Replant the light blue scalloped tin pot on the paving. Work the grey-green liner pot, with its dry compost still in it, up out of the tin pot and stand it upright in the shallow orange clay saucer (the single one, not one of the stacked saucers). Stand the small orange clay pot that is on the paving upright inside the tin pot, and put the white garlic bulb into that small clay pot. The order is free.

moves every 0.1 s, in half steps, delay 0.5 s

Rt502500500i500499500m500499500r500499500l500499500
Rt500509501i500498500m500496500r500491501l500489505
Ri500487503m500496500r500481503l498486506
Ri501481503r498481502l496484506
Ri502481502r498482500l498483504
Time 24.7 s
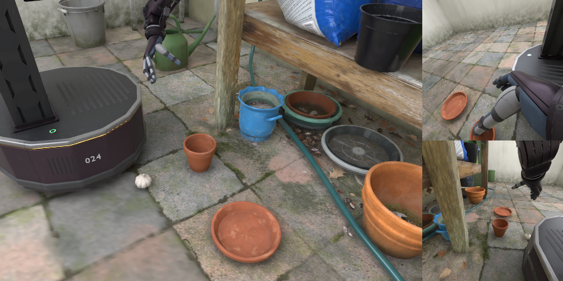C538 R469603469563563454428524434081t513490603i518589604m503590605r489590602l476588586e490522481

Ri502481500r499482498l499483502
Ri500482498r501482497l502484501
Ri499482497r502483495l504485499
Ri498483495r502484494l506486497
Ri498483493r502485492l506486496
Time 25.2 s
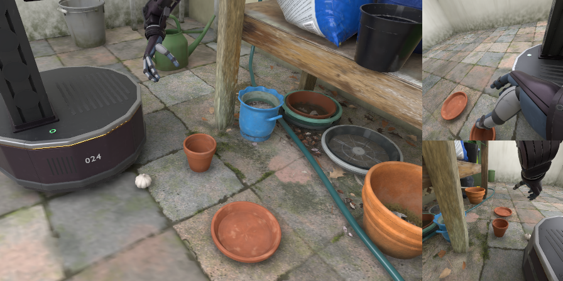C538 R469603469563563454429523434067t513499604i519570607m503586605r488569604l473569593e490522481

Ri498485492r502486491l506487495
Ri499489493r502487490l505487493
Ri500493494r502488489l504490493
Ri500495495r501491490l503493494
R502498501503502499500i500496495r501495491l503495495
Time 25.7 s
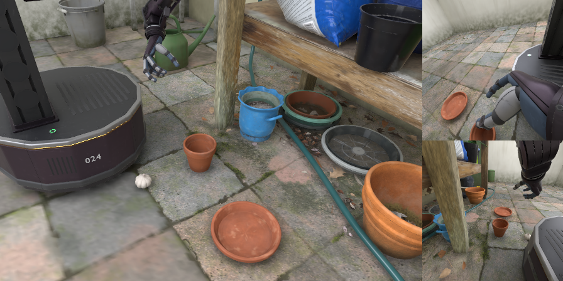C538 R469603469563563454429523434054t513499604i518546603m503586605r490544598l478547592e490522481

R507498505510506500500i500497495r500497493l502497495e504482491
R516496509518510498500i500498495r500499494l502498496
R524496511526516498500i499498495r500499494l502498496
R527494514533520498500i499499495r500500495l502498495
R529494515534520497500i500499495r500500495
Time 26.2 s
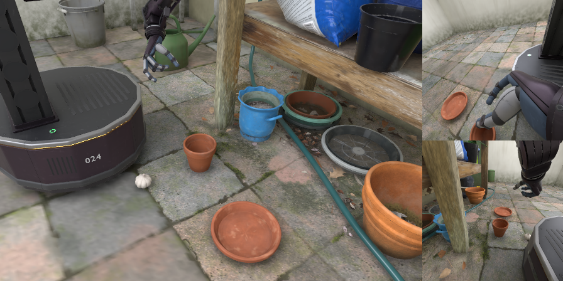C538 R469603469563563454428524434047t513499604i517530593m503586605r492526583l484530583e490522481

R529494515534520497500i500499495r500501495l502499495
R529494515534522499500i500499495r500501495l502499495
R529492515534522499500i500499495r500501495l502499495e504488416
R529492515536522498500i500500495r500501497l502500495e499510405
R529494515534522497500i500500495l502500495e496524400
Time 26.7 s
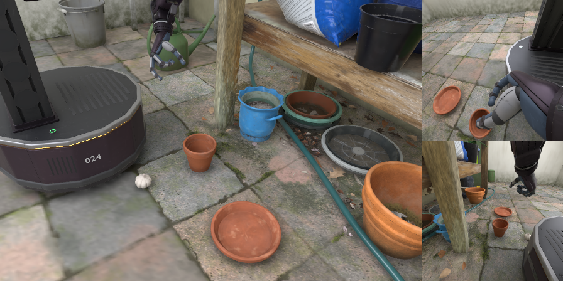C538 R475603472558572461421538452045t512499604i516527584m503586605r493524572l484526575e493514469

R530494513534522497500i500500495l501500495e491520404
R530492513534522497500i500500495l501500495e485524412
R528492512534522499500i500501496l501500495e482520417
R528492512534522499500l501501495e479522425
R528492512533522498500l501501495
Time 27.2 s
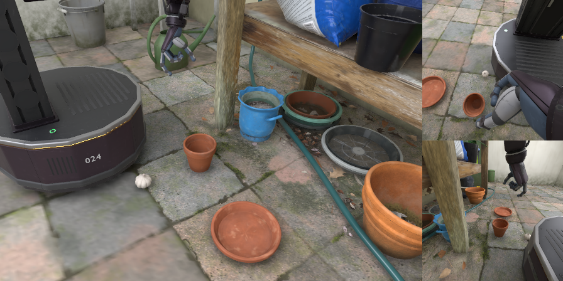C538 R482602476553580472415549479044t512499604i516526576m503586605r493525565l485525569e494512452

R528492509533524498500l501501496
R528490509533524498500l501501496
R528492509534524499500l500502496
R527490511534524499500l500502496
R526490508532524500500l500502496
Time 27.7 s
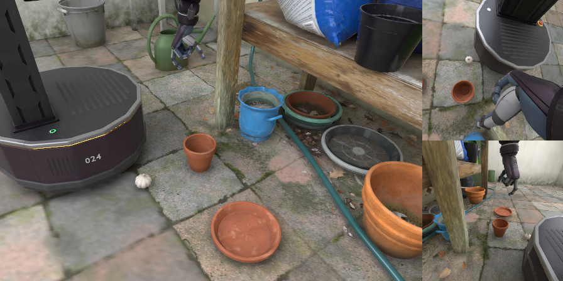C538 R489600480550586487415552511045t512499604i516526570m503586605r493525565l485525561e490517431

R524490507532524500500
R524490507532526500500l500501498
R523490506532526500500
R523490506530526501500
R523490506532526503500
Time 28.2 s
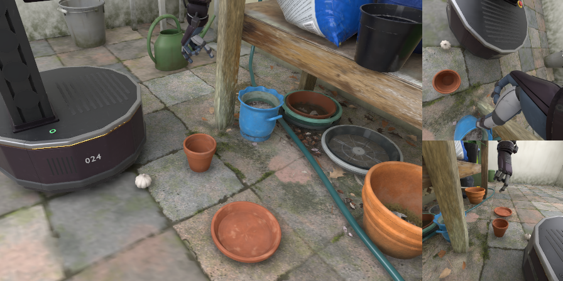C538 R496598483549587502421544543045t512499604i516527570m503586605r493525565l485527555e484519418

R523488506532526503500
R520488506529528503500
R520488506528528505500
R520488506528528505500
R521488505528528505500
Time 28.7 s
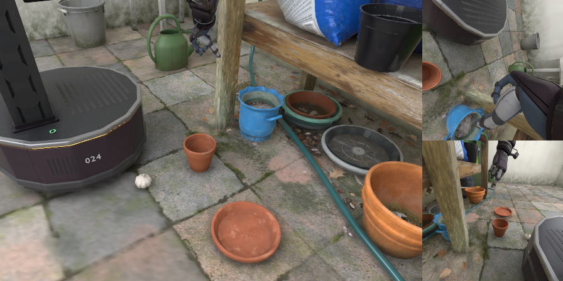C538 R503596484550585514434528570045t512499604i516527570m503586605r493525565l485529552e478521409

R518488505527530506500
R518488505526530508500
R517488507526528508500
R517488507528530509500
R517488507527530511500
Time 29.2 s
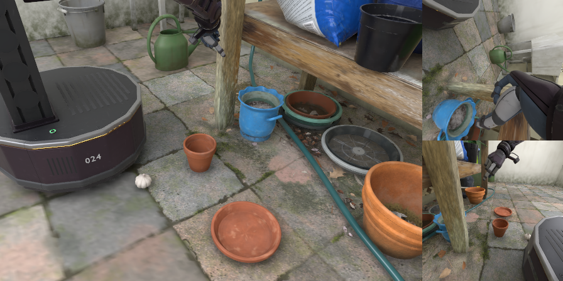C538 R508592486552582523453505588045t512499604i516527570m503586605r493525565l485529552e474523404

R517488504524530511500e510484507
R517488504524532511500e509486508
R518488505524532511500e504498505
R515492506523530513500e498512499
R515490506521530515500e498510499
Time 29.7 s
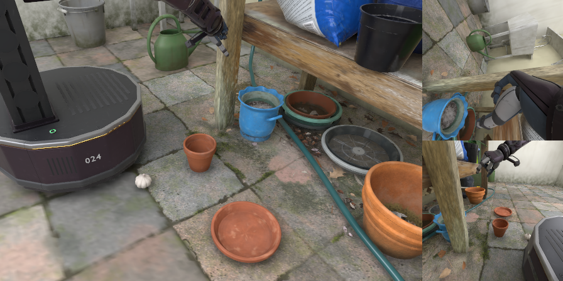C538 R514589487552580530480477595045t512499604i516527570m503586605r493525565l485529552e472523402

R515490506521530515500
R515492506523530516500
R517492504523530516500
R515492503521530515500
R514492505520530516500
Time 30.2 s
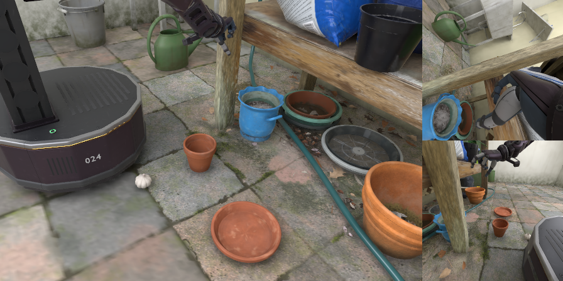C538 R518587488551580532507460591045t512499604i516527570m503586605r493525565l485529552e473522403

R514490505520530516500
R514490505519528515500
R512492503515524513500
R511494502513520513500
R508494503511518512500
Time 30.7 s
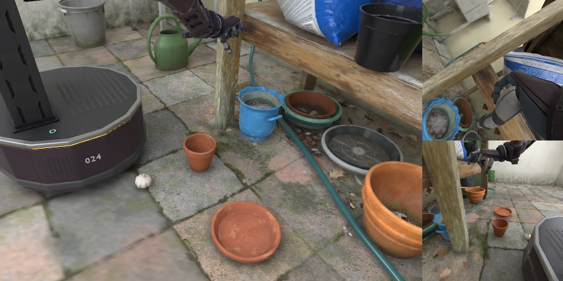C538 R522585489549580534536446576045t512499604i516527570m503586605r493525565l485529552e474524404

R506494502509516508500
R506496502507512505500
R502498501503506502500
hold
R499498502
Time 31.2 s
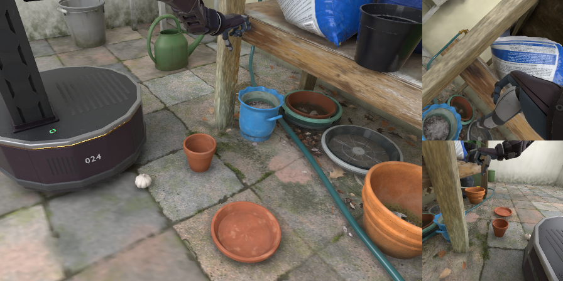C538 R525583490546582535558443558045t512499604i516527570m503586605r493525565l485529552e476525406

hold
hold
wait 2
R499498502
hold
hold
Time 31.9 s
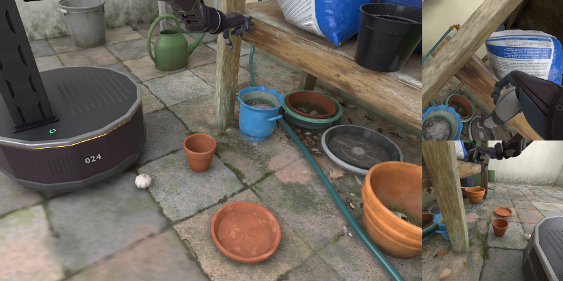C538 R526583490545582535564443551045t512499604i516527570m503586605r493525565l485529552e477525407

hold
R499502502
R499510502e502506501
R500522500e502520501
R500534500e499532497
R498544499e498544499
R497550501e502544504
R500546500e502542504
R502540501e500540500
R500534500e498538496
R497540501e500540500
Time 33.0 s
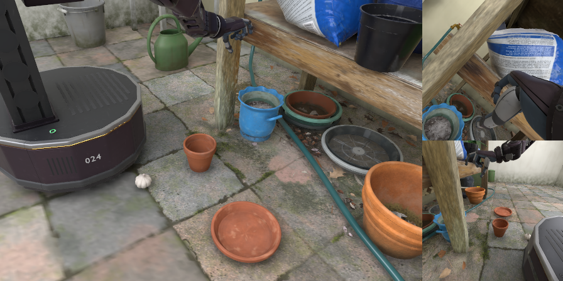C538 R526587490545582536564442551045t512499604i516527570m503586605r493525565l485529552e477529408

R499540502e500542500
R500540500e500542500
R500540500e498544499
R499540502e500540500
R499536502e500536500
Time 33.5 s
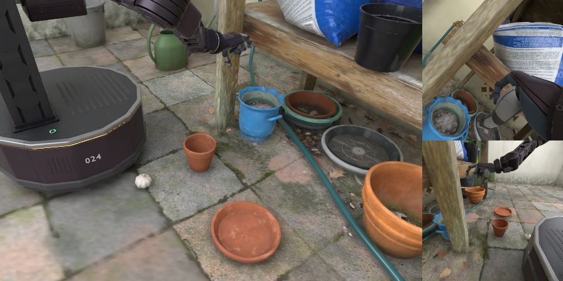C538 R526598490545582535564443551045t512499604i516527570m503586605r493525565l485529552e477539408

R500534500e500534500
R500532500e499534497
R500540500e500540500
R499540502e499542497
R500544500e500544500
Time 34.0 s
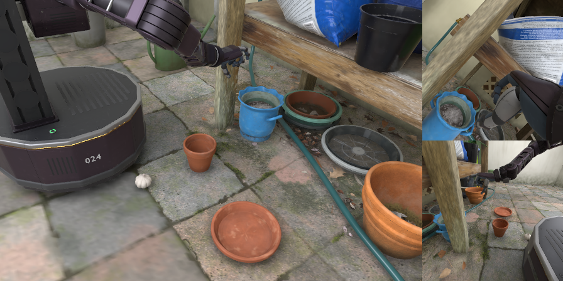C538 R526609490545582535564443551045t512499604i516527570m503586605r493525565l485529552e477550408

R500542500e500544500
R500544500e498546499
R499538502e500540500
R497536501e500538500
R499528502e498536496
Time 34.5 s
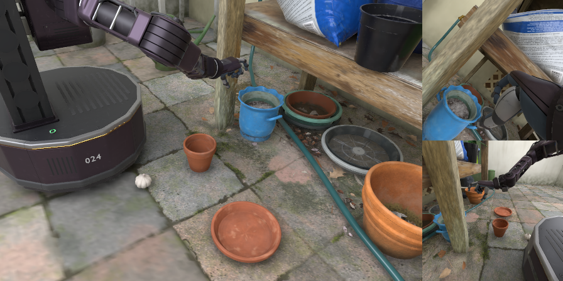C538 R526619490545582536564443551045t512499604i516527570m503586605r493525565l485529552e478559408

R500520500e496528492
hold
hold
hold
hold
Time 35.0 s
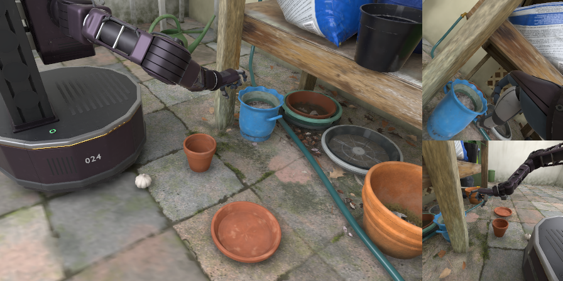C538 R526629491545582536564442551045t512499604i516527570m503586605r493525565l485529552e478570408

hold
R518508520495500507500
R537518542491500513500
R555524562486500517500
R560528568484500520500
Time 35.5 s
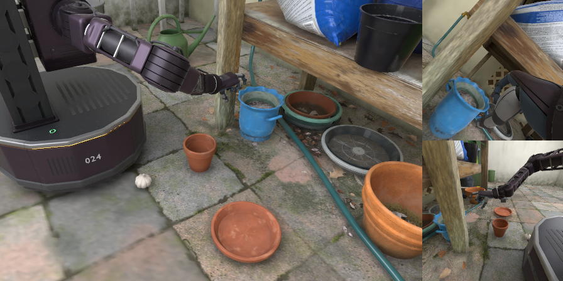C538 R526632490545582536564442551045t512499604i516527570m503586605r493525565l485529552e477573408

R566530570480500523500e551476605
R564532566479500524500e546478616
R556528553481500521500e533480605
R546526543484500520500e523482598
R537522530485500519500e515482588
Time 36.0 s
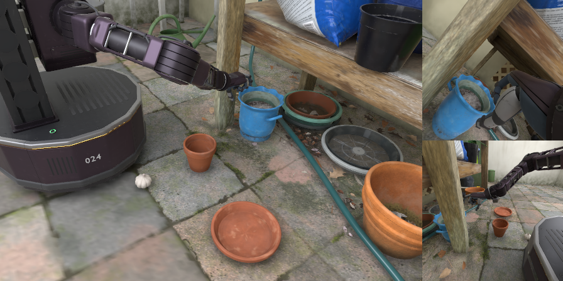C538 R534636499537588530569452555045t512499604i516527570m503586605r493525565l485529552e483573416

R530518523487500515500
R521514515489500512500
R517508511493502507500
R510502507
R503500502499502502500
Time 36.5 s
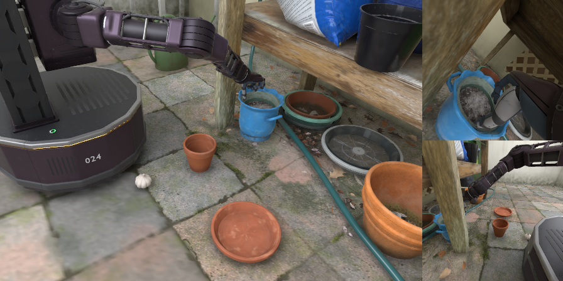C538 R548644512519597515576476561045t512499604i516527570m503586605r493525565l485529552e493568443

hold
R500498500500500500500
hold
hold
R502512501495500504500
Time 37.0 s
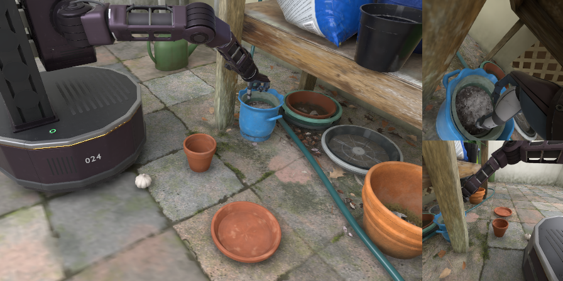C538 R552647516511599509577486562045t512499604i516527570m503586605r493525565l485529552e494564460

R508522503493500507500
R510526507492500509500
R512528511493500510500e495550514
R513540513492498512500
R510550510492498512500
R506550502
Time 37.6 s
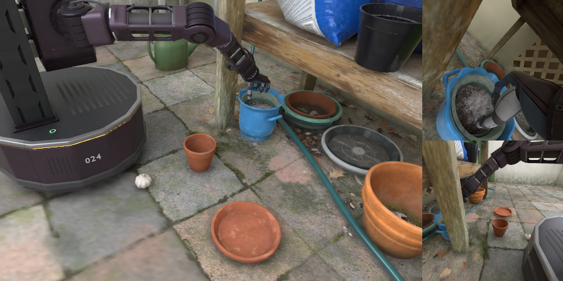C538 R552648516509599507578489562045t512499604i516527570m503586605r493525565l485529552e494564461

R502544501496500502500
R502532501
R500522500
R500510500
hold
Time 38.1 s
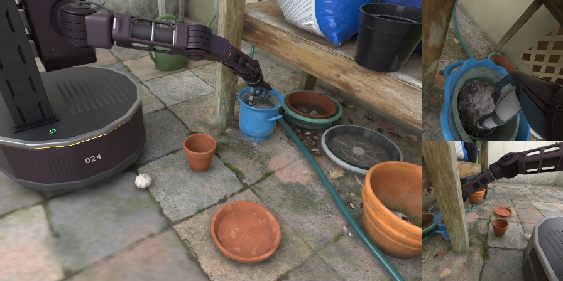C538 R555658518499600500578500563045t512499604i516527570m503586605r493525565l485529552e492580466

Rm500499501
Rm500498502
Rt500498500m500503501
Rt500487498m500515497
Rt501484496m500518495
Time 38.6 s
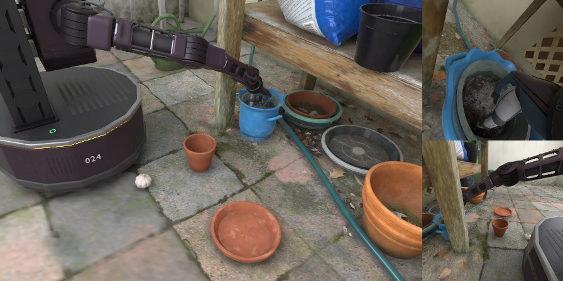C538 R556664518500600500578500563045t512499604i516527570m503586605r493525565l485529552e490589470

Rm501518494
Rt501491496m501518491
Rt501488494m500517491
Rt503488495m500517490
Rt504487495m499517490
Rt504484492m498517490
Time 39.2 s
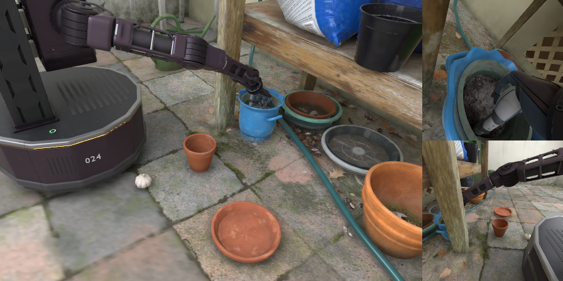C538 R556665518500600499578501563063t513488603i516527570m503601602r493525565l485529552e490589470

Rt504482490m497517490
Rt504481489
hold
hold
hold
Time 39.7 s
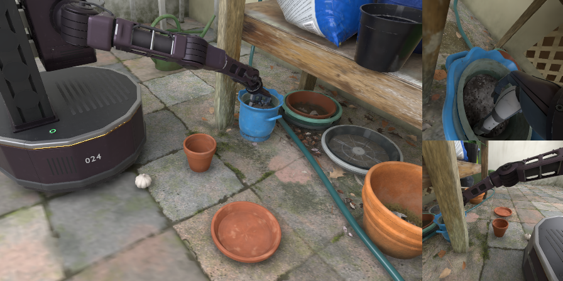C538 R555665517499600499578501563063t513490603i516527570m504604601r493525565l485529552e490589470

hold
R497496501
R497494501
R500492500
R500490500
R500490500
R500490500
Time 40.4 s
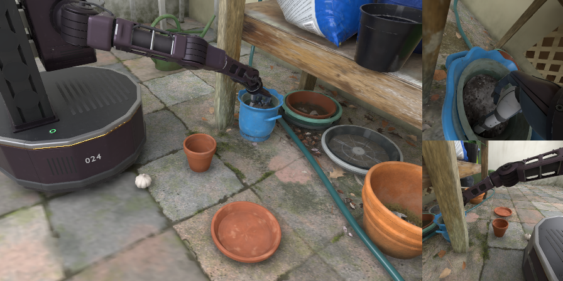C538 R556665518500600499578500563062t515490603i516527570m503603601r493525565l485529552e490589470

R500490500
R498488499
R498484499
R500480500
R499478502
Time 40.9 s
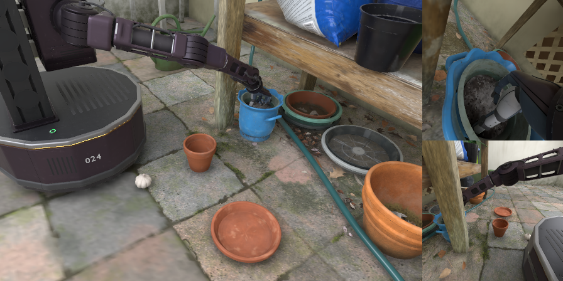C538 R555664518500600499578501563063t515489602i516527570m503603601r493525565l485529552e490588469

R500474500
R500474500
R498484499
hold
R499494502
